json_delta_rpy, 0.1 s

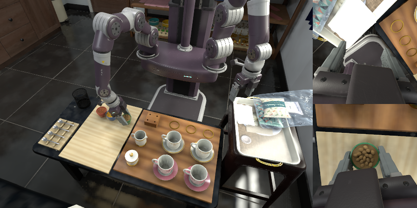R 400 -193 40, -8 34 -94, 97 24 0, 56. L 231 332 223, 0 0 -100, 65 -76 0, 78. Base. Camera 937 179 822, -64 -23 -73, -33 94 -1

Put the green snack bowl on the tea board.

{"right": {"position": {"x": -0.6, "y": 2.5, "z": 9.5}, "grip": 0.48}}
